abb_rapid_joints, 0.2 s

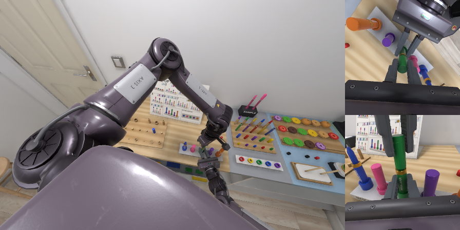R joints 28 30 -103 80 44 0 -133, 438 32 65, 71 67 -21, 68 -73 0, 18. L joints 98 7 -130 93 -51 7 -121, 438 32 137, -1 0 -100, -90 44 1, 18. Torso joints 886. Base. Head 34 53. Camera 117 41 769, 50 34 -80, 55 -83 0
T_ROB_R: MoveAbsJ [28.3,29.9,-102.5,80.4,44.2,-0.1,-132.9], vmax, fine, tool0;
T_ROB_R: g_MoveTo 17.7;
T_ROB_L: MoveAbsJ [98.5,7.4,-129.8,93.2,-51.1,6.6,-121.3], vmax, fine, tool0;
T_ROB_L: g_MoveTo 18.4;
Set_torso [885.7];
Set_base [0.0,0.0,0.0];
Set_head [33.6,52.8];

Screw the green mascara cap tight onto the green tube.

T_ROB_R: MoveAbsJ [28.3,30.0,-102.6,80.4,44.1,-0.1,-132.9], vmax, fine, tool0;
T_ROB_R: g_MoveTo 0.0;
T_ROB_L: MoveAbsJ [98.5,7.0,-130.8,92.7,-50.0,7.4,-137.8], vmax, fine, tool0;
T_ROB_L: g_MoveTo 31.4;
